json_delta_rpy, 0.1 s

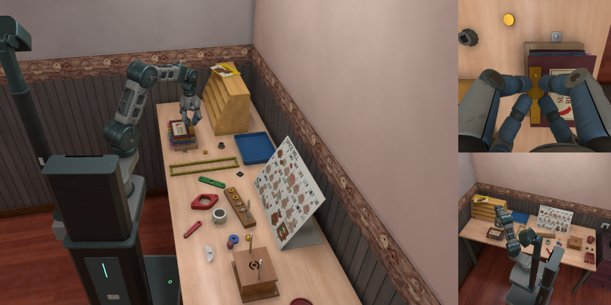R 554 -282 144, 0 0 -100, 55 83 0, 19, tips 0 -18 157, 20 0 157, 0 20 157, -18 0 157. Base. Camera -1056 -432 1184, 79 -2 -61, -2 -100 1

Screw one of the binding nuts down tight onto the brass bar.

{"arm": {"position": {"x": 0.0, "y": 0.1, "z": -2.0}, "grip": 0.02}}
